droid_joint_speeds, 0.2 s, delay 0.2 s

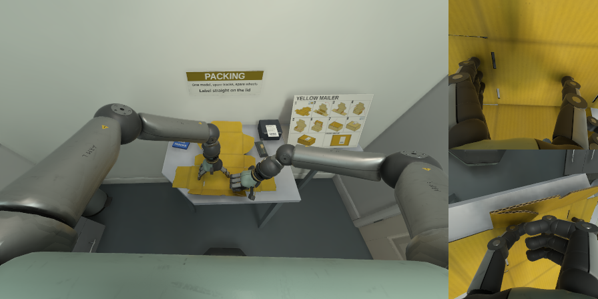R joints 63 39 -99 100 -43 -8 51, 448 -56 840, 1 47 -88, 2 88 47, 0, tips 0 1 145, 23 11 108, 0 11 109, -23 11 108. L joints 80 10 -121 74 -56 -1 -115, 528 63 817, 0 0 -100, -4 -100 0, 126, tips 0 75 145, 23 -75 146, 0 -75 146, -23 -75 146. Torso joints 845. Base. Head 1 53. Camera 127 0 1564, 60 1 -80, 2 -100 0

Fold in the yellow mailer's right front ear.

[0.01, 0.31, 0.12, -0.14, 0.15, 0.53, -0.33, 1.00, 0.000, 0.000, 0.000, 0.000, 0.000, 0.000, 0.000, 0.000, 0.000, 0.000, 0.000, 0.000, 0.00, 0.00, 0.00, 0.00, 0.00, 0.00, 0.00, 0.07, 0.000, 0.000, 0.000, 0.000, 0.005, 0.002, 0.000, 0.000, 0.000, 0.000, 0.000, 0.000, 0.000, 0.000, 0.000, 0.00, 0.00, 0.00]
